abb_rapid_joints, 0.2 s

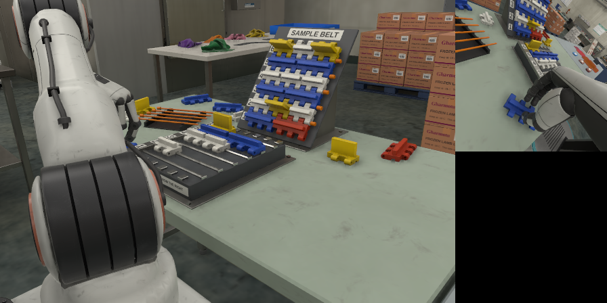R joints -71 54 50 -72 122 84, 388 587 51, 0 -1 -100, 61 -80 1, 24, tips 21 43 176, 33 89 179, 9 89 178, -14 57 94, -30 56 84. Torso joints 406. Base. Camera -85 -353 402, 64 68 -37, 72 -69 -3
MoveAbsJ [-71.4,54.2,49.6,-72.4,121.7,83.6], vmax, fine, tool0;
g_MoveTo 24.4;
Set_thumb [21.1,43.3,176.4];
Set_index [33.5,88.7,178.6];
Set_middle [9.0,89.2,178.1];
Set_ring [-13.9,56.9,93.9];
Set_little [-30.2,55.7,84.2];
Set_torso [406.4];
Set_base [0.0,0.0,0.0];

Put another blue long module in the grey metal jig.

MoveAbsJ [-71.5,54.9,49.8,-71.6,120.4,85.0], vmax, fine, tool0;
g_MoveTo 16.5;
Set_thumb [21.1,47.2,176.4];
Set_index [33.4,81.9,178.0];
Set_middle [9.0,83.8,177.6];
Set_ring [-14.1,57.0,93.7];
Set_little [-29.9,56.0,83.9];
